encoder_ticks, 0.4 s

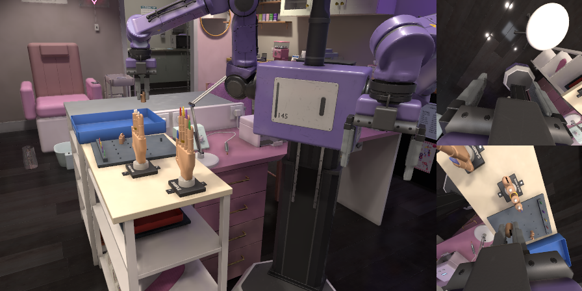R joints 164 -12 -57 115 44 -80 -83, 316 -493 252, 0 -1 -100, 68 -73 0, 16. L joints 151 36 34 96 -16 -95 60, 504 248 244, 0 0 -100, 0 -100 0, 94. Torso joints 734. Base. Camera 1115 268 475, -81 -47 -35, -51 86 2
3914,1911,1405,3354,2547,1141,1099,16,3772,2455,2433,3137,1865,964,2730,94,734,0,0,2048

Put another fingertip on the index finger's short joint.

3897,1960,1464,3282,2532,1143,980,0,3773,2457,2433,3139,1865,964,2730,94,734,0,0,2048
